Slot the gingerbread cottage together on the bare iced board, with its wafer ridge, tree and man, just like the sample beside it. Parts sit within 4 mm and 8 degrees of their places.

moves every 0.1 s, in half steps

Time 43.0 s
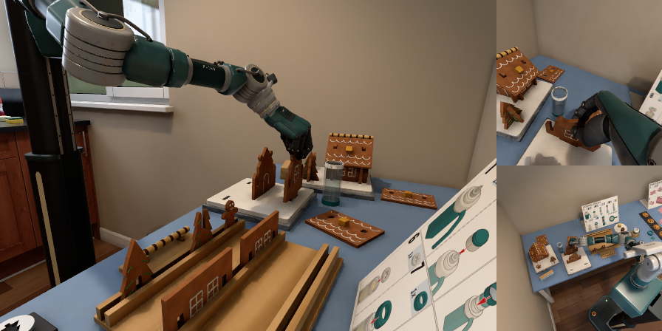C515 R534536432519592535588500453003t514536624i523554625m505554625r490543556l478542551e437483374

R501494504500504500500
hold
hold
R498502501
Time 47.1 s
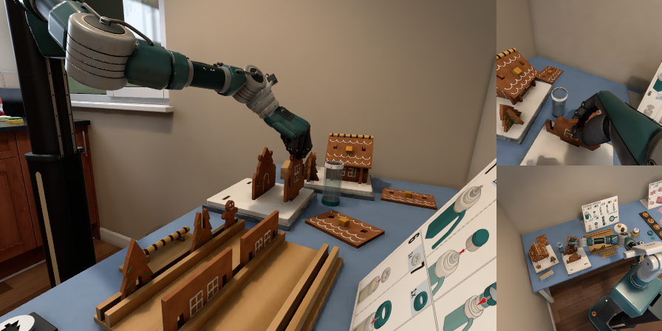C515 R534537432521591535587499451003t515536624i523554625m506554625r490543556l478542551e437485375

hold
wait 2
R496496501500498500500
R493494497
hold
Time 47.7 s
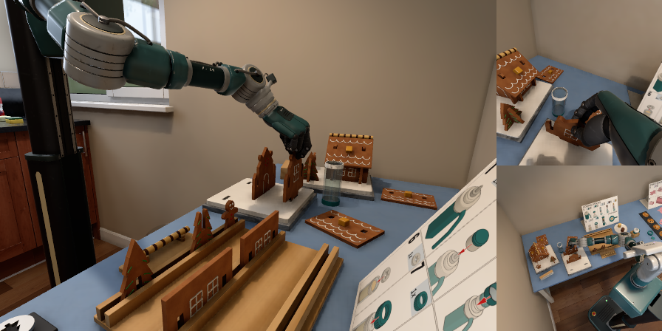C515 R533536432520591535587499451003t515536624i523554625m506554625r490543556l478542551e436484374

hold
hold
R498498504
hold
hold
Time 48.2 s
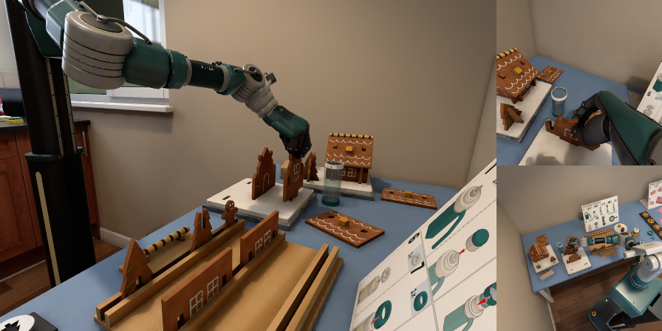C515 R533536432520591535587499451003t515536624i523554625m506554625r490543556l478542551e436484374

hold
R498500501
R498502501
R498504501
R498506504
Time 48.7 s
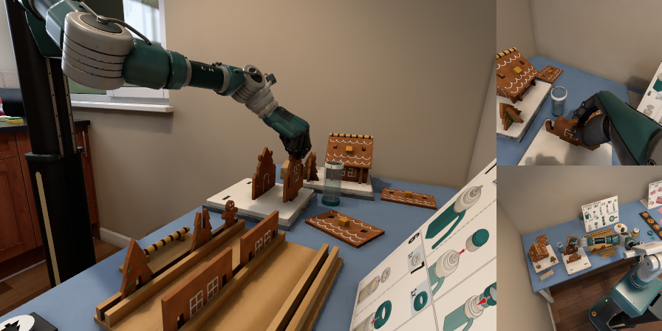C515 R533537432520591535587499451003t515536624i523554625m506554625r490543556l478542551e436484374

R500508503
R500508503501498502500
R500508503
R500506503
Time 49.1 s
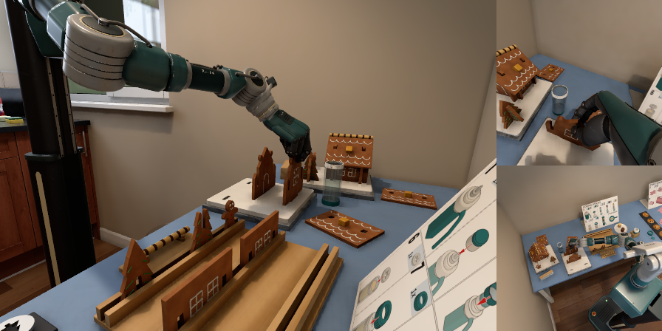C515 R533539432519591536588500452003t515536624i523554625m506554625r490543556l478542551e436485375

R500506503498502501500
R498504501
R500504503500500500500
R500498503
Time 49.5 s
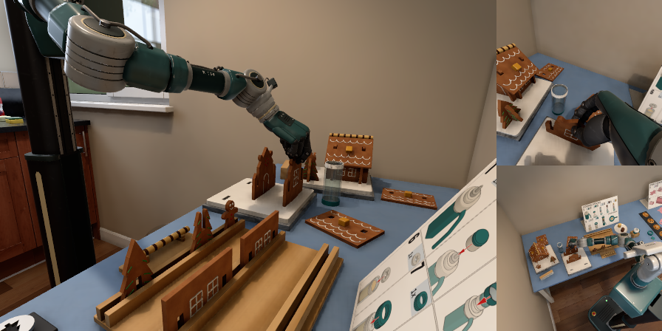C515 R534540432519592535588500452003t515536624i523554625m506554625r490543556l478542551e436485375

hold
hold
hold
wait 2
R497500502t501510497i499495498m500495497
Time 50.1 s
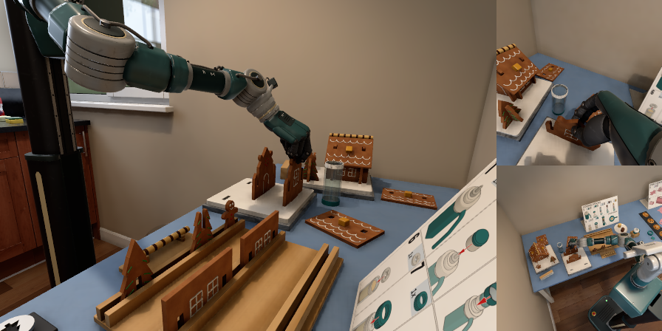C515 R534539432519592535588500452003t515536624i523554625m506554625r490543556l478542551e436485375

Rt500501500i500499500m500499500
Rt500499500i500501500m500501500
Rt500499500i500502500m500502500
Rt500498500i500502500m500502500
Rt500498500i500503500m500503500
